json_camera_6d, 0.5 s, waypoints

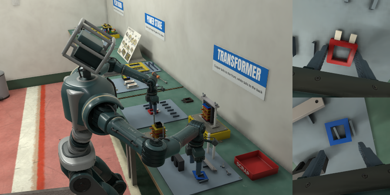R 226 319 1403, 4 90 43, 19 42 -89, 76. L 45 86 2029, 4 90 43, 34 39 -85, 61. Base. Camera 1776, -4 -90 -43
{"right": {"position": [0.226, 0.319, 1.403], "rotation": [0.982, -0.112, 0.152, 0.185, 0.420, -0.889], "gripper": 0.076}, "left": {"position": [0.045, 0.086, 2.029], "rotation": [0.939, -0.179, 0.295, 0.343, 0.395, -0.853], "gripper": 0.061}, "base": [0.000, 0.000, 0.000]}

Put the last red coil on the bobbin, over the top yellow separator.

{"right": {"position": [0.226, 0.318, 1.403], "rotation": [0.982, -0.113, 0.152, 0.186, 0.415, -0.890], "gripper": 0.076}, "left": {"position": [0.045, 0.073, 2.021], "rotation": [0.941, -0.176, 0.288, 0.335, 0.392, -0.857], "gripper": 0.046}, "base": [0.000, 0.000, 0.000]}
